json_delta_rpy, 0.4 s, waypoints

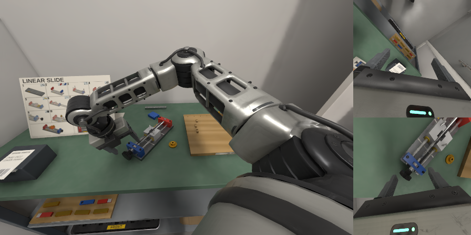R 460 -125 91, 10 -32 -94, -28 -92 29, 80. L 420 262 301, 0 0 -100, 0 100 0, 110. Base. Head -43 36. Camera 104 -60 445, 59 -55 -59, -68 -73 0

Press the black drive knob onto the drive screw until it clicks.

{"right": {"position": {"x": 3.5, "y": -10.4, "z": -2.6}, "rotation": {"roll": 10.7, "pitch": 7.3, "yaw": 26.9}}, "left": {"position": {"x": 0.7, "y": 0.0, "z": -0.4}}, "base": {"forward": -0.1, "left": 0.0, "turn_left": 0.0}}
